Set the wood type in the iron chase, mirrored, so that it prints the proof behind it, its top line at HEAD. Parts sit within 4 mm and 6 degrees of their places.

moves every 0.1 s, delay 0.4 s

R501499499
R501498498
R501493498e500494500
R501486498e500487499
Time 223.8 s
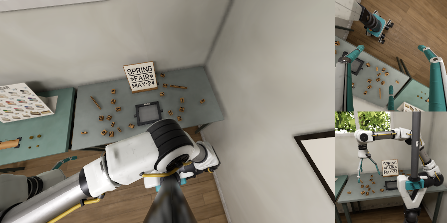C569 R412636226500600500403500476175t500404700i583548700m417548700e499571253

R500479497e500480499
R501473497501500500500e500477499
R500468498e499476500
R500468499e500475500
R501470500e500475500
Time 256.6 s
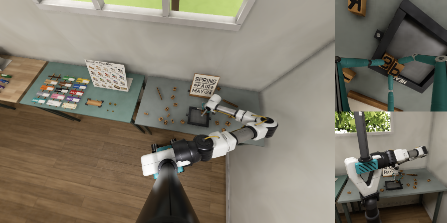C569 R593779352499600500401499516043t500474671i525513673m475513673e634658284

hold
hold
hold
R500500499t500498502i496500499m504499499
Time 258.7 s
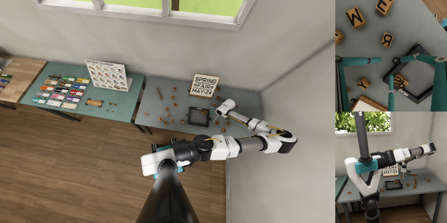C569 R617770334499600500400499495057t500465680i530518680m470518680e638643259

R504501496500499500500
R501500498
hold
hold
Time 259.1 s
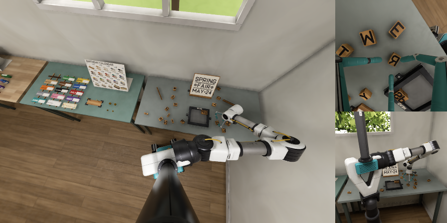C569 R627772326499600500401499486057t500465680i530518680m470518680e637640255

hold
hold
hold
hold
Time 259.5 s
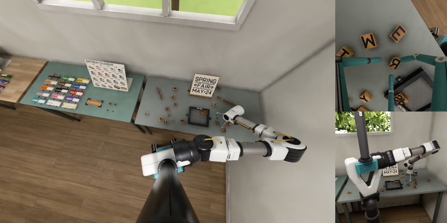C569 R627773325499600500401499485057t500465680i530518680m470518680e637640254

hold
R498499500
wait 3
R499507499500499499500
R499516499
R499521499
R500520500500500499500
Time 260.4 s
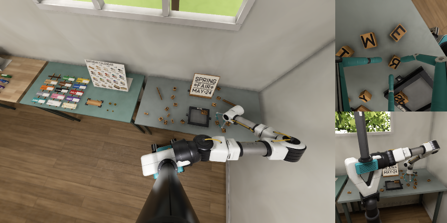C569 R627773325499600500401499485057t500465680i530518680m470518680e637640255

R499515500
R499510499t500503493i498498493m502498493
R499505499t500508488i493496488m507496488
R499502499t500501499i498499499m502499499
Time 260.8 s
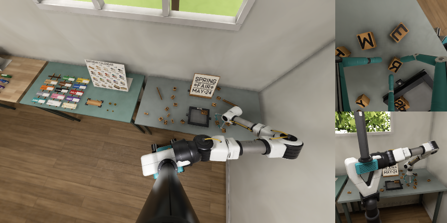C569 R627779325500600500401500484057t500465680i530518680m470518680e637642259

Rt500502499i496498499m504498499
Rt500503500i495497499m505497499
Rm506497497
hold
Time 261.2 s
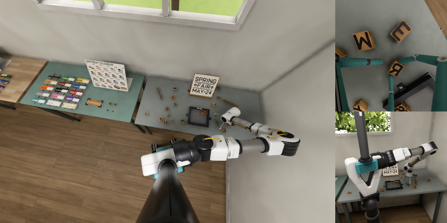C569 R627782325500600500401500484047t500471672i526515672m474515672e637643261

hold
hold
hold
hold
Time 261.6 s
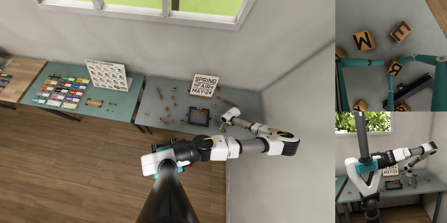C569 R627782325500600500401500484043t500473672i526513672m475513672e637643261

R499496499
R499492499
R499484499
R498477500500501500500e500496488
R496472501500506500500
R493472503500512500500
R488478506500522500500
R483485509500532500500
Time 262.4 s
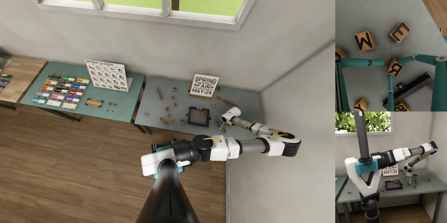C569 R627779325500600500401500485043t500473672i526513672m475513672e637642258

R479492513500542500500
R475496514500549501500e501514513
R473498515500552501500
R472499516500554501500
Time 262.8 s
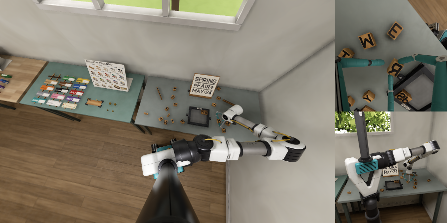C569 R625771327500600500400500503043t500473672i526513672m475513672e637641255

R473499515500555500500
R472499516500555500500
R473499515500555500500
R473499515501554500500
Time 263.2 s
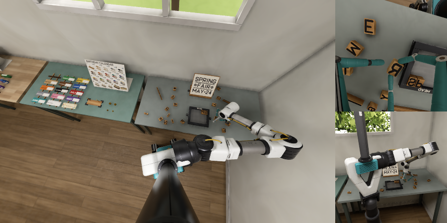C569 R616769332500600500419500559043t500473672i526513672m475513672e638645259

R472498515501555500500e499513518
R472498516501555500500e498514519
R472498516501555500500
R473499515500554500500
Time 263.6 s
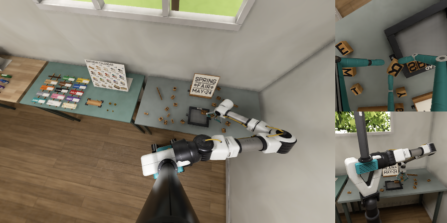C569 R607770338500600500474500596043t500473672i526513672m475513672e637648266

R473499515500555500500
R473499515501555500500
R472499516501555500500
R473499515501554500500
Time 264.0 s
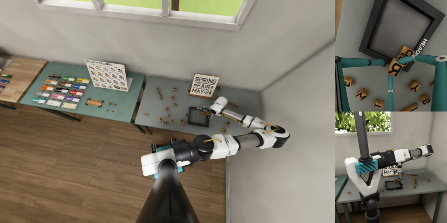C569 R598769344501600501540499592043t500473672i526513672m475513672e636653274

R475503514500550500500
R478507512500544500500
R482510509500536499500
R486509506501528499500
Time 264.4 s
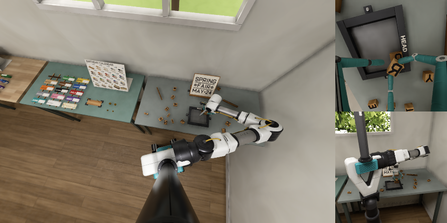C569 R588770349501600501588499547043t500473672i526513672m475513672e634656283

R490506504501518500500
R494503502501511500500
R497501500500505500500
hold
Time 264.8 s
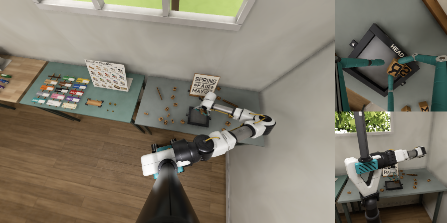C569 R581772353502600499600498496043t500473672i526513672m475513672e632660290

hold
hold
hold
hold
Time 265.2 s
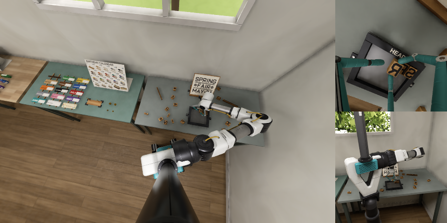C569 R579774355502600500598498483043t500473672i526513672m475513672e631661292

hold
hold
hold
hold
R500498498
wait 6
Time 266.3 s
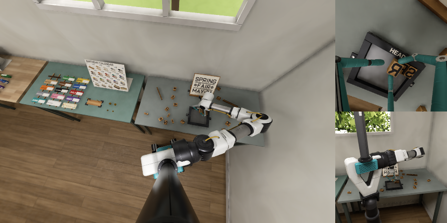C569 R579774354502600500598498483043t500473672i526513672m475513672e631661291

R498501500
R497505500
R498510500
R499513499
R499513499
R499511499
R501506498
R503502498
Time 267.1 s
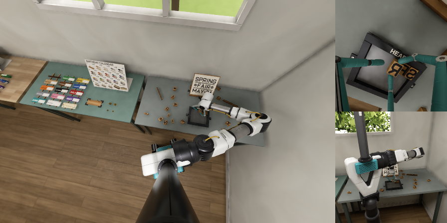C569 R579777355502600499598498483043t500473672i526513672m475513672e630662293

R503500498501501500500
hold
hold
R500499499500500500500
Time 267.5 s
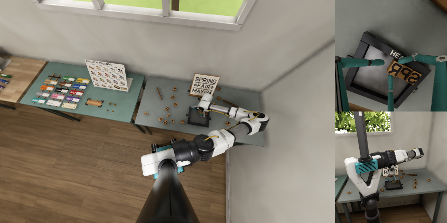C569 R579780354502600499598498483043t500473672i526513672m475513672e630663293

hold
hold
Ri495500499
hold
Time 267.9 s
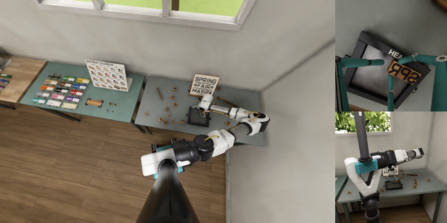C569 R580781354502600500598498482043t500473672i526513672m475513672e630663293

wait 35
R499498499i496500499m504500499
R499497499t500498501i498501500m502501500
R499495499t500495502i501503501m499503501
R499492499t500494502i503504502m497504502
R499486499
R498479499500499500500t500496506i504503506m496503506
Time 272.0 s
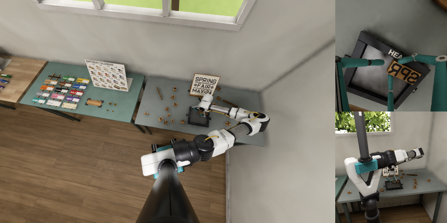C569 R580781354502600500598498482043t500473672i526512672m475513672e630663293

R495474499500494500500i502502506m497501506
R490474501500487500500t500499504m499500504
R482480503500477500500
R475489504500467500500
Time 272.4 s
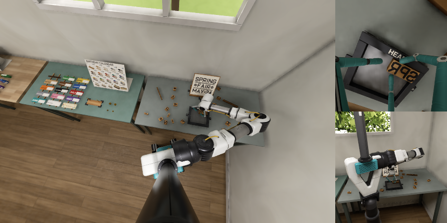C569 R580778355502600500598498482053t500467674i528516674m472517675e631662292

R467495505500456500500e491505520
R461498504500449500500e488504525
R458498503500445500500e487507525
R458499500500444500500e486509524
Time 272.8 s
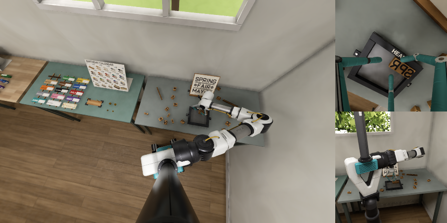C569 R576770356501600501600499501057t500465680i530518680m470517680e630661293

R458499498500443500500e486508523
R457498495500443500500e485505524
R457498492500443500500e485507522
R458499489499443500500e485507521
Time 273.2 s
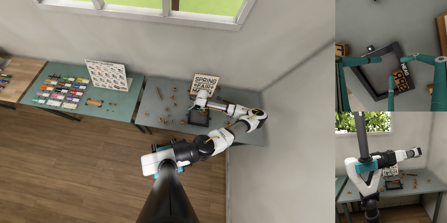C569 R563769357501600501580499560057t500465680i530518680m470517680e626664301

R460499486499443500500e486506519
R460499484500443500500e485505519
R462499481500443500500e485504518
R463499478500443500500e484503518
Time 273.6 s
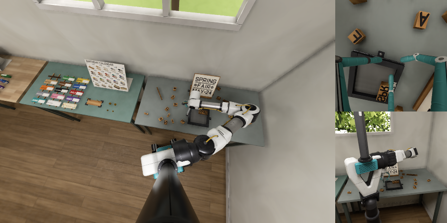C569 R548769355500600501522499597057t500465680i530518680m470517680e620666310

R465499475500443500500
R466499472499443500500
R468499470499443500500
R470499469500444500500e483502516
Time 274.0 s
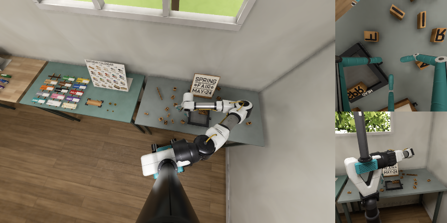C569 R534770350500600501453499588057t500465680i530518680m470517680e614668318

R474500470500448500500
R478501473500454500500
R483504477500463500500
R487506482500472500500
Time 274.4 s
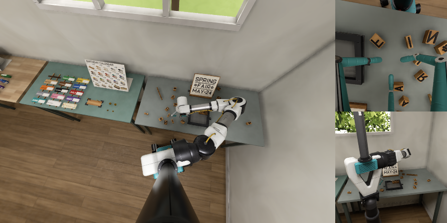C569 R523770340500600500407500537057t500465680i530518680m470517680e607670324

R491506487500482500500
R494504492500489500500
hold
hold
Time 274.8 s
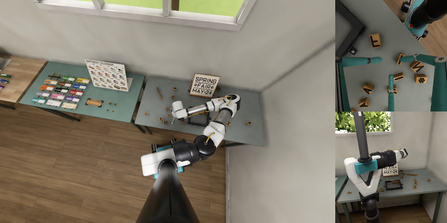C569 R516770331500600500401500483057t500465680i530518680m470517680e602671329

hold
hold
hold
hold
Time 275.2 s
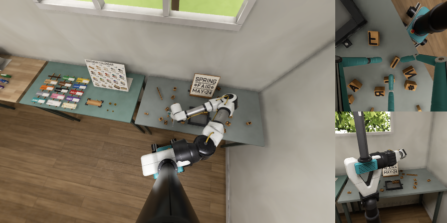C569 R514772329500600500405500470057t500465680i530518680m470517680e601672330

hold
R499508499
R498517499500499499500
R498523499
R499521500
R499516499
R500510499t500503493i498498493m502499493e500502499
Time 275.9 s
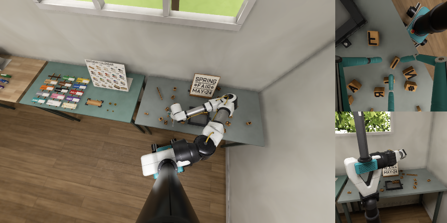C569 R514775329500600500405500470057t500465680i530518680m470517680e600674330

R499505498t500508488i493495488m507496488
R499502499t500501500i499499500m502499500
Rt500502499i496498499m504498499
Rt500503500i495498499m505497499
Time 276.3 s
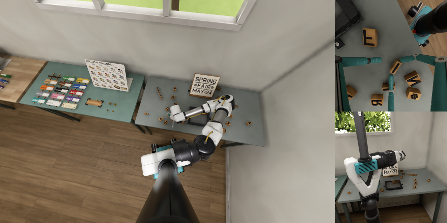C569 R514781329501600500405500469055t500466678i529517678m471517678e598677330

Ri494497496
Rt500502499
hold
hold
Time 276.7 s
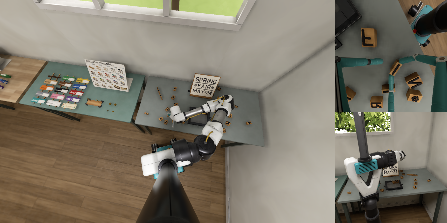C569 R514782329500600500405500469045t500472672i526514673m475513673e598677330

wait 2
R499496499
R499492499
R499484499
R500477499500501500500
R502473502500506500500
R504473507500513500500
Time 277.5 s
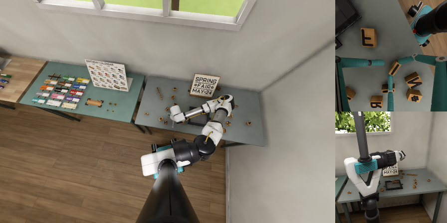C569 R514782329500600500405500469043t500474671i525513672m474512673e598676330

R508478513500523500500
R512485519500533500500
R516492524500543500500e517493487
R520497527500551500500e519494485
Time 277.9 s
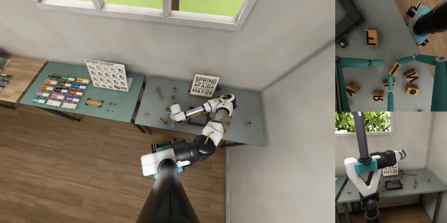C569 R514774330500600500404500473043t500474671i525513672m474512673e601672330

R524498529500555500500e520495483
R526499528501557500500e518497483
R528499526501557500500e519496482
R529499524501557500500
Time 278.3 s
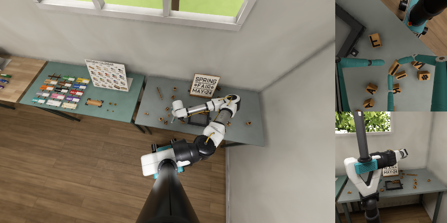C569 R519770337500600500401500516043t500474671i525513672m474512673e606670326

R532499522500557500500
R533498519500557500500
R535499516501557500500i496499499
R536499513501557500500
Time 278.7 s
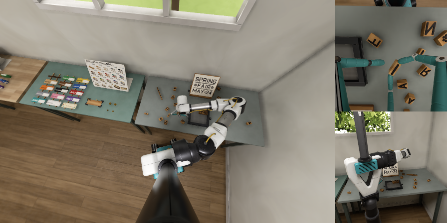C569 R528769347500600500435499576043t500474671i525513672m474512673e612669320

R537499510501557499500e517492479
R538498508500557499500
R538498505500556499500
R538498502501556500500
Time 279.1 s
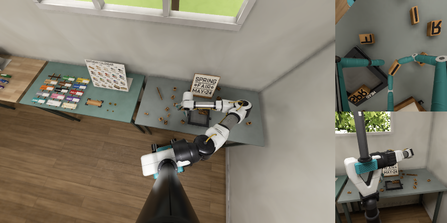C569 R540769354500600501500499600043t500474671i525513672m474512673e618668313

R538499498501557499500
R538500496501556499500
R535503495500552499500
R531507494500546500500
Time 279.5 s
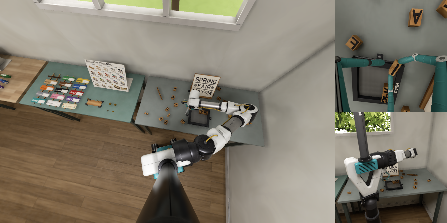C569 R554770358501600500565499576043t500474671i525513672m474512673e624665305

R525509495500537500500
R519509494500529500500
R512506496500519499500
R506504497500511499500
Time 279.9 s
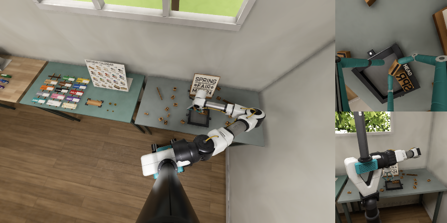C569 R567771357502600500598498519043t500474671i525513672m474512673e628663297

hold
R500500499500502500500
hold
hold
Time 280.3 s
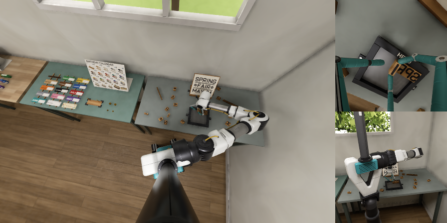C569 R574774356502600499599498486043t500474671i525513672m475512673e629663295

R499498498
hold
hold
hold
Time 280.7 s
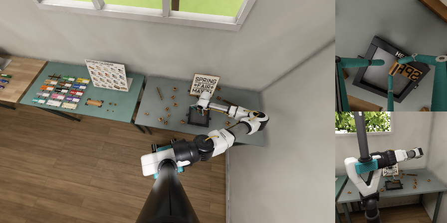C569 R574774356502600499598498483043t500474671i525513672m475512673e629663295

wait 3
R499501499501499500500
R498504500
R498509499
R499513499
R500513498
R502511498
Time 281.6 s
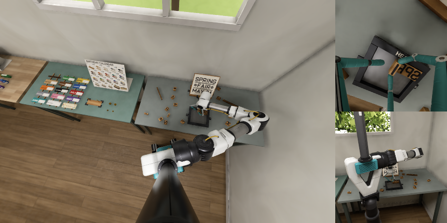C569 R574775355502600499599498483043t500474671i525513672m475512673e629663295

R502506499
R501503499
R500501499
hold
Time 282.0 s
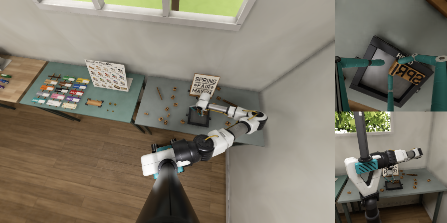C569 R574779355502600499599498484043t500474671i525513672m474512673e629665296

hold
hold
hold
hold
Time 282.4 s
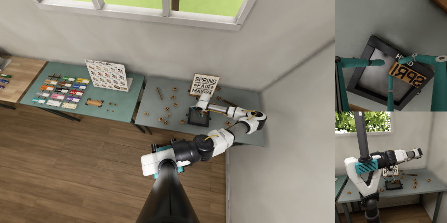C569 R575781355502600500599498484042t500474671i525513672m475512673e629665296

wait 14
R499497499t500499500i497500499m503501499
R499495499t500496502i500502501m500502501
R500492499t500494503i502504502m498504502
R500486498i503504501m497504501
R499479498500499500500t500495506i504504506m496504506
R494474497500494500500i503502506m497502506
R488473495500487500500
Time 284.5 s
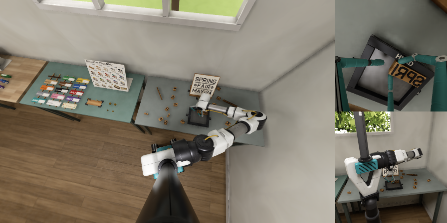C569 R575780355502600500599498484046t500471672i526513673m474513673e629664296

R479480492500477500500t500500501
R471489488500468500500
R462496484500458500500e494503513
R456498482500451500500
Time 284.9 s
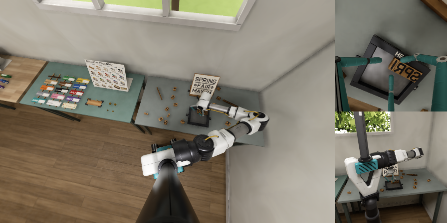C569 R574773355501600500599499488058t500465679i531518679m469518680e630662294

R452498481500447500500
R452499480500446500500
R452499479500446500500
R452499480500445500500
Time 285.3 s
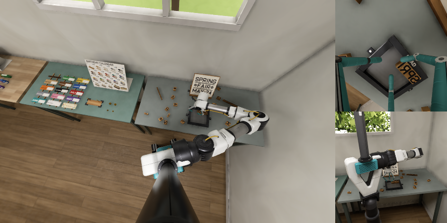C569 R563770351501600501596499529058t500465679i530518680m470518680e628663298

R452499480499445500500e481509527
R451499480499445500500e479508529
R452499481499446500500e476508530
R452499480500446500500e473510530
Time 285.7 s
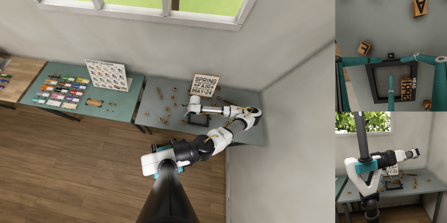C569 R547769344501600502557498582058t500465679i530518680m470518680e623668306

R452499481500446500500e470509531
R452499480499445500500
R452499480499445500500
R452499480499446500500
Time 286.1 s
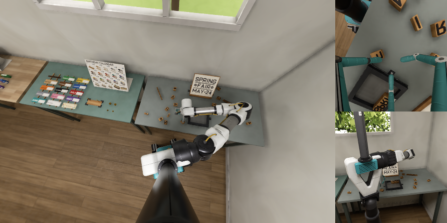C569 R530769337500600501492499600058t500465679i530518680m470518680e613671318

R456500481500450500500e461503528
R461501484500456500500
R469504487500464500500
R476507489500473500500
